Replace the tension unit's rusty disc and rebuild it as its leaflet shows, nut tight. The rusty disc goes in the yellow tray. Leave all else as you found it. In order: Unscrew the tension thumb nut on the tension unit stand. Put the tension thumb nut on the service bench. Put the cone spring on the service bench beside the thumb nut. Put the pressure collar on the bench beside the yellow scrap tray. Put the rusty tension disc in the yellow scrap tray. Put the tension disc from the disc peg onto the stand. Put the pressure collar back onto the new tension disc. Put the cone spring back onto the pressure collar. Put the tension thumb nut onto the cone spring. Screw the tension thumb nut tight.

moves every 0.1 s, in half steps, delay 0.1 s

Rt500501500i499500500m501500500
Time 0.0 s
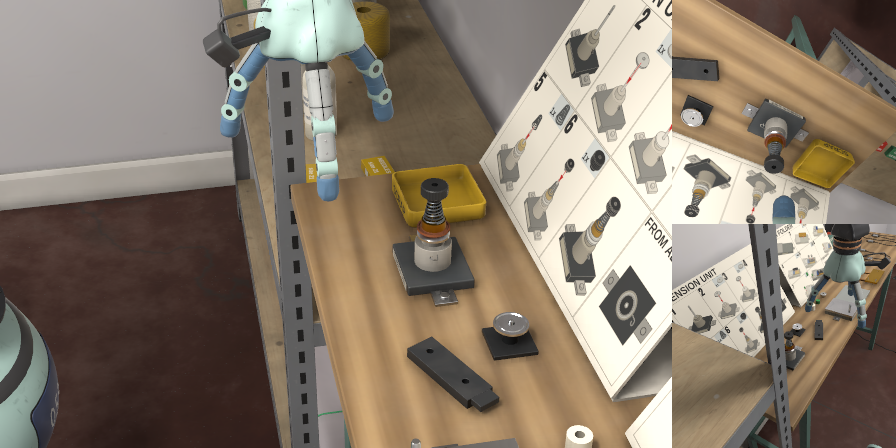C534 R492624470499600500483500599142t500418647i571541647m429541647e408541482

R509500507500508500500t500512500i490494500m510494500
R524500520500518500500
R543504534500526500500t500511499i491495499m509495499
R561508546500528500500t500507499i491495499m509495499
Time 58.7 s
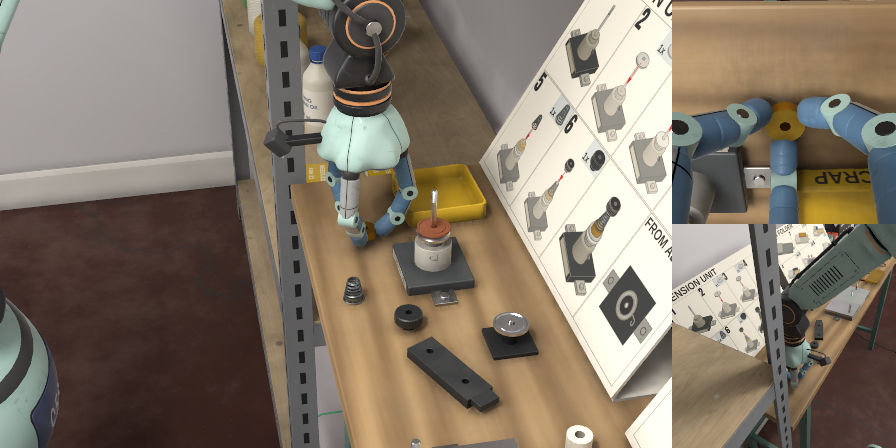C534 R502672505500600500535500594019t500483646i516509647m485509647e440551488

R500504500
hold
hold
R500500500
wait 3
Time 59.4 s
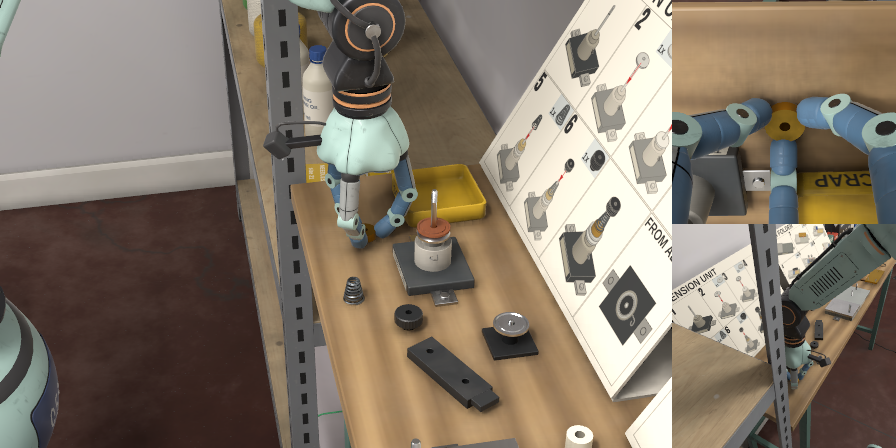C534 R502672505500600500535500594019t500483646i516509647m485509647e440551488

Rt500503499i495497498m505498498
R500504500t500501500i499499500m501500500
Rt500498500i502501500m498501500
Rt500496500i504502500m497502500
Rt500492500i507504500m493504500
Rt500487500i511506500m489506500
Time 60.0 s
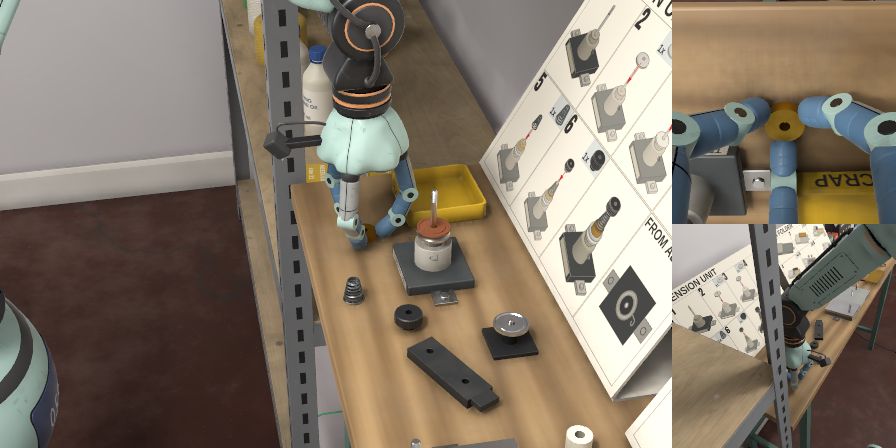C534 R502672505500600500535500594022t500481646i517509646m483509647e440551488

Rt500487500i511507500m489507500
Rt500489500i510506500m490506500
Rt500493500
Rt500499500i500500501m501500500
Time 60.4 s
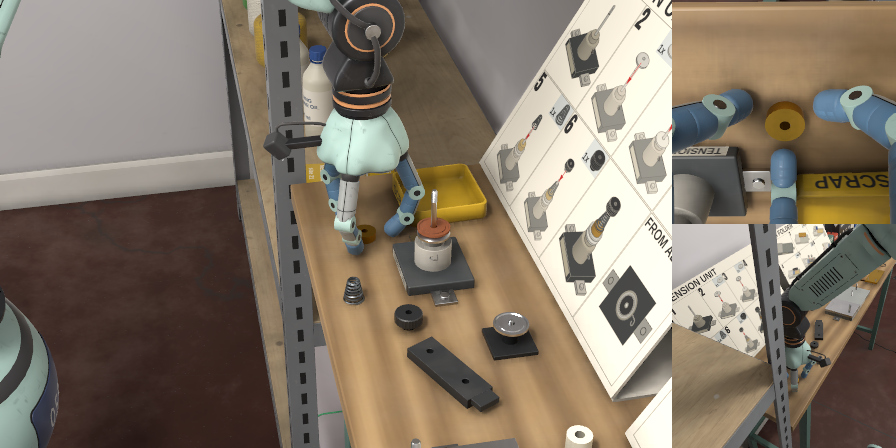C534 R502672505500600500535500594045t500469646i526515646m474515646e440551488

Rt500506500i493496499m508496499
Rt500508499i491495498m510495498
Ri492495498
Rt500504499i495497499m504497499
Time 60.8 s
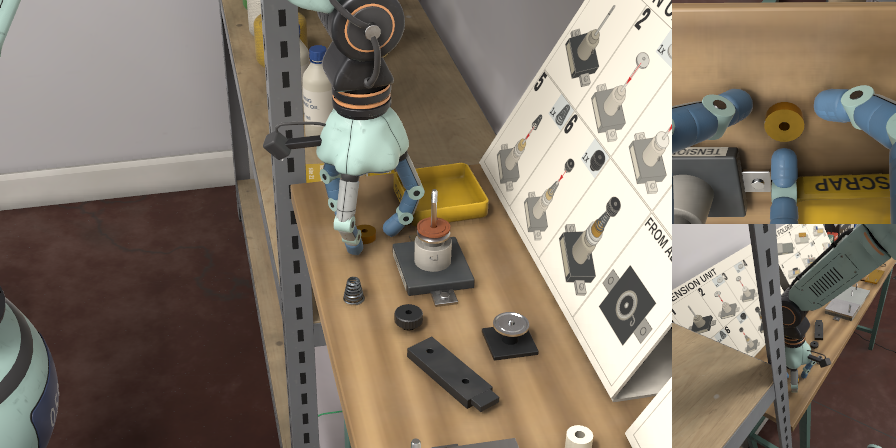C534 R502672505500600500535500594039t500471646i523514645m477513645e440551488

R500494500t500498501i504503502m495503502
R500478500t500497502
R500458500i505503502
R498434500
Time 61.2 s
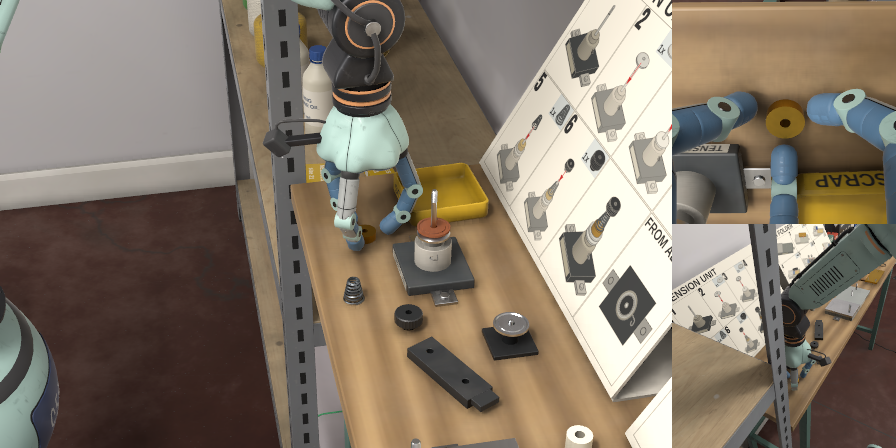C534 R502671505500600500535500594038t500472646i523513646m477513646e439550487

R500418500
R502410498
R507414493
R519430484
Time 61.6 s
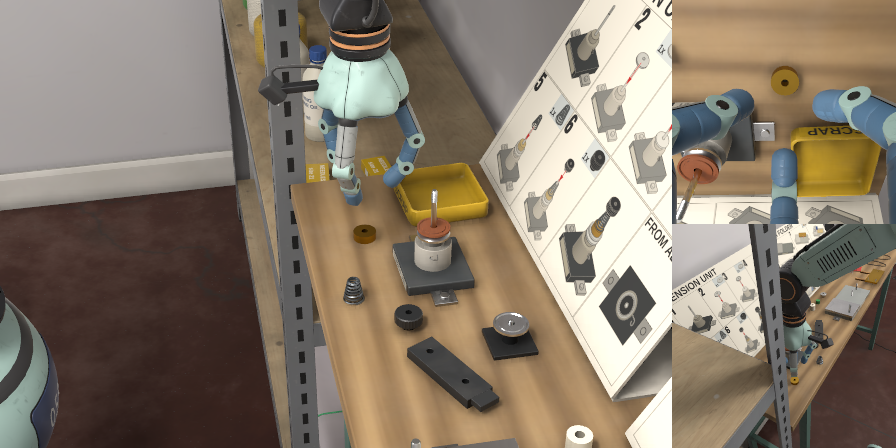C534 R503654504501600500535500594042t500471647i525514646m475515646e430546485

R535448470
R552470457
R559490450
R557510450
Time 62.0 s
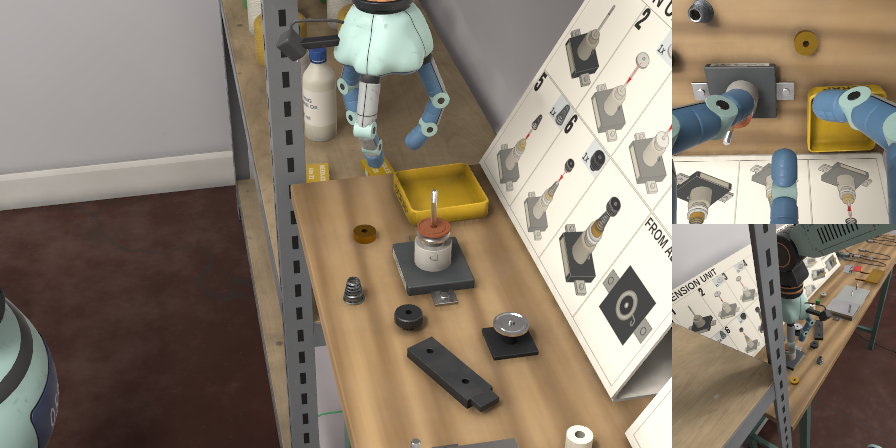C534 R508642500501600500535500594042t500471647i525514646m475515646e430546484

R545528462
R528548477
R515560489
R506562495
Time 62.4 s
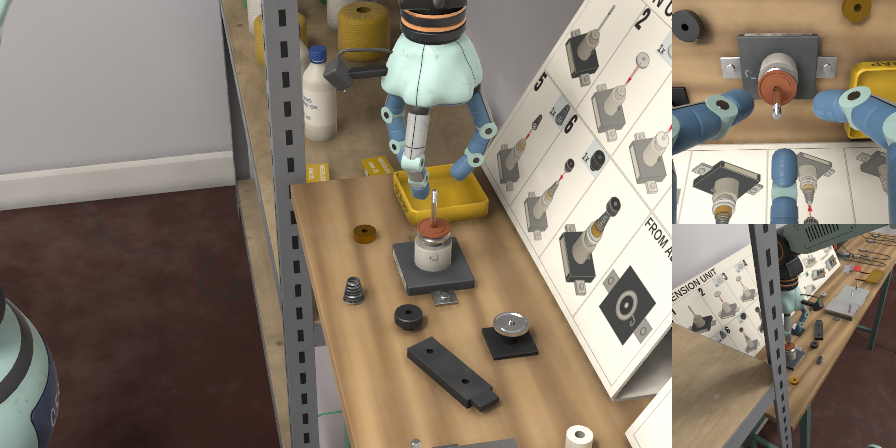C534 R519646490500600500535500594042t500471647i525514646m475515646e440551483

R502552498
R500536500
R500524500
R500514500
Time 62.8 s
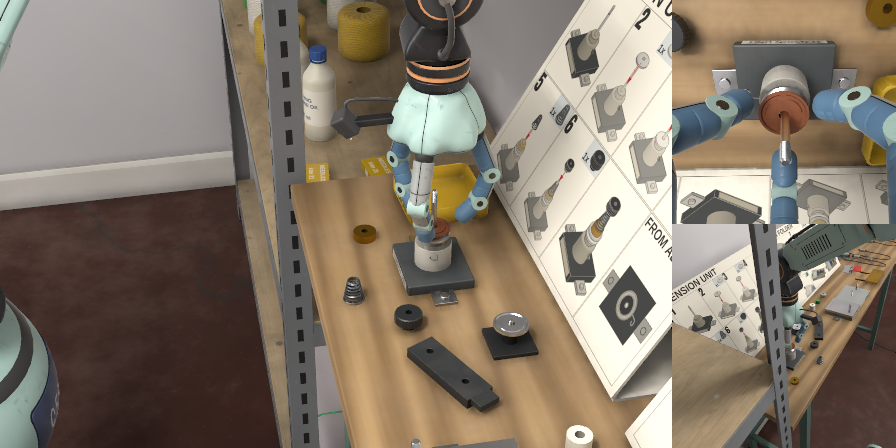C534 R520659489500600500535500594042t500471647i525514646m475515646e444553483

R500506500
hold
hold
Rt500504500i497498500m502498500
Rt500506500i496498500m504497500
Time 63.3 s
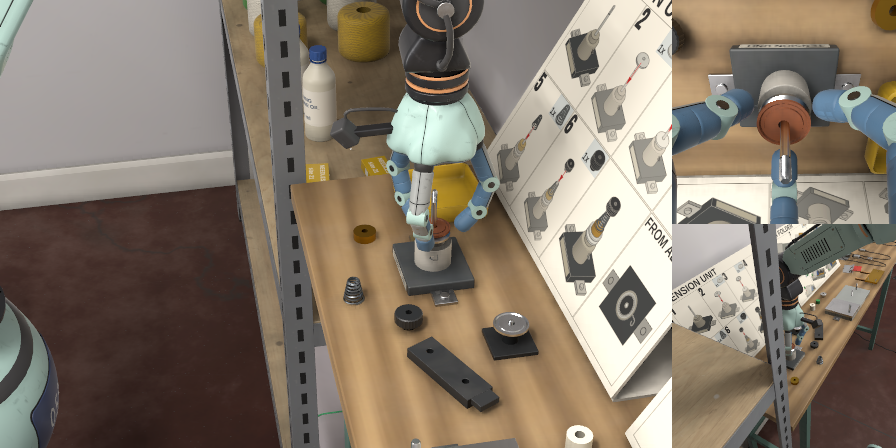C534 R520661489500600500535500594042t500471647i525514646m475515646e445554484

Ri496498500
Rt500506500i496498500m504498500
Rt500506500i496498500m504498500
Rt500501500i499499500m504498500
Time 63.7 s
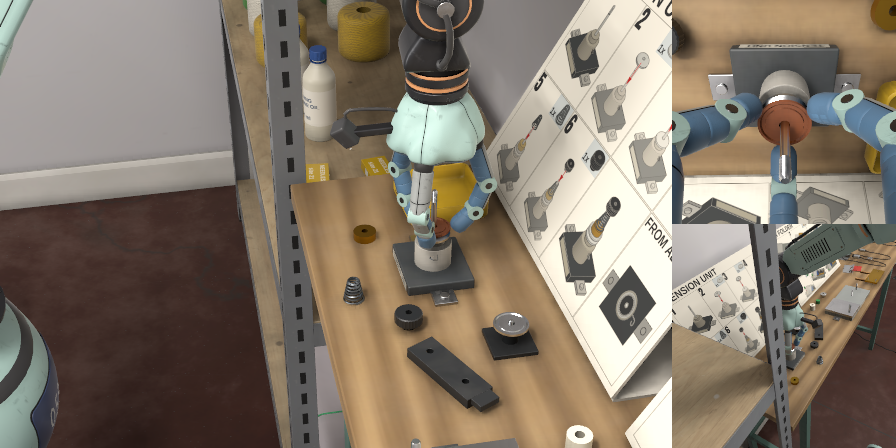C534 R520661489500600500535500594032t500477647i521513647m479512646e445554484

Rt500502499m501500500
Rt500505498i495496498m505497498
Rt500507497i493495497m505497497
R500486500
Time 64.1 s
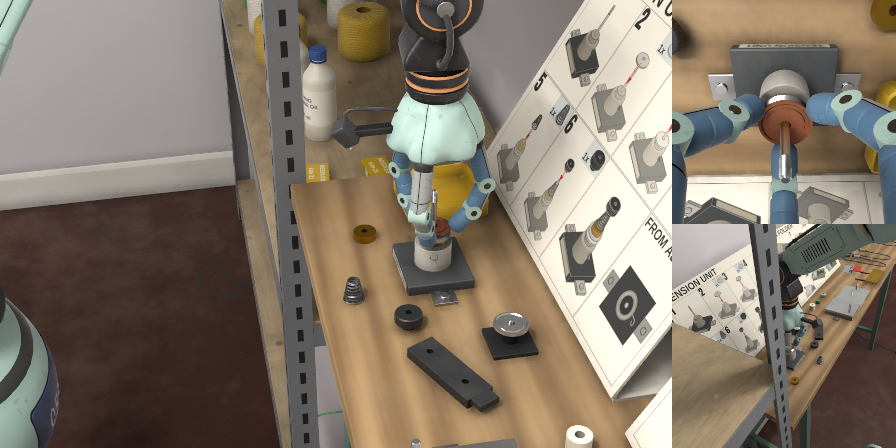C534 R520661489500600500535500594030t500478647i520512647m481512647e445554484

R500466500
R500442500
R498428502m505497498
R497434512i493495497
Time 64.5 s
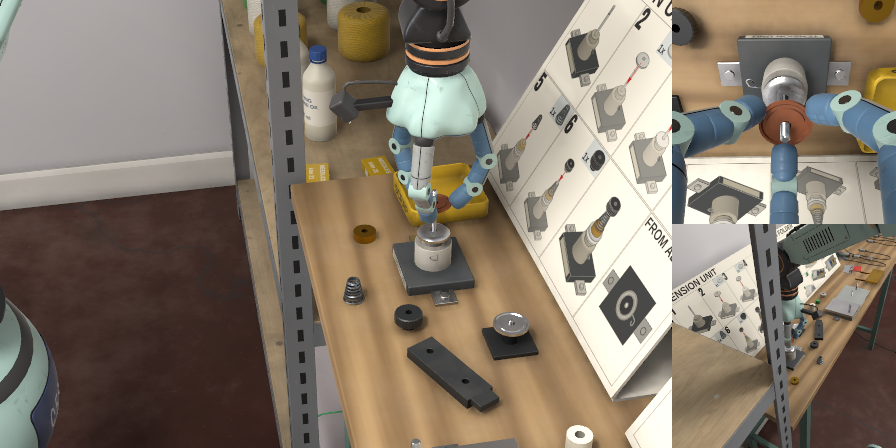C534 R520651489500600500535500594029t500479647i520512647m481511646e442552483

R497450528t500506498m506496498
R497472555
R493492577
R493508591
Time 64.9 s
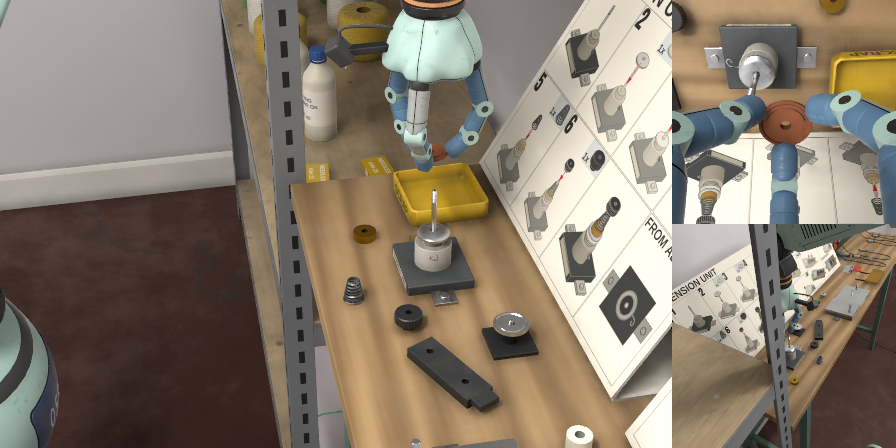C534 R519642498501600500535500594029t500479647i520512647m481511646e438550484

R493520595
R494532579
R495540555
R497540530
